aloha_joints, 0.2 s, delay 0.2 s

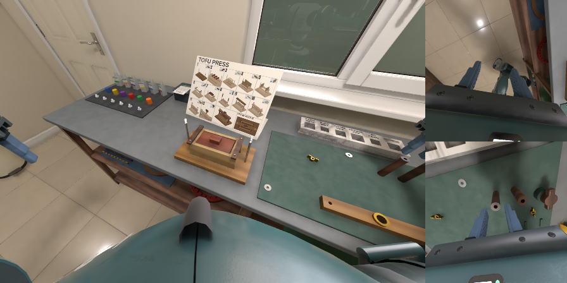R joints 86 91 -83 70 -91 93 7, 340 -664 136, 0 1 -100, -47 -88 -1, 34. L joints 139 91 -118 116 -81 108 52, 328 429 218, -1 -1 -100, 42 -91 0, 60. Torso joints 350. Base. Camera 109 -6 479, 69 -6 -72, -8 -100 0
[2.418, 1.583, -2.068, 2.018, -1.414, 1.891, 0.902, 0.54, 1.507, 1.580, -1.444, 1.215, -1.585, 1.629, 0.129, 0.31, 0.350, 0.000, 0.000, 0.000]

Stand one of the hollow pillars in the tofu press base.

[2.418, 1.583, -2.068, 2.018, -1.414, 1.891, 0.902, 0.54, 1.450, 1.589, -1.484, 1.236, -1.552, 1.538, 0.140, 0.31, 0.350, 0.000, 0.000, 0.000]
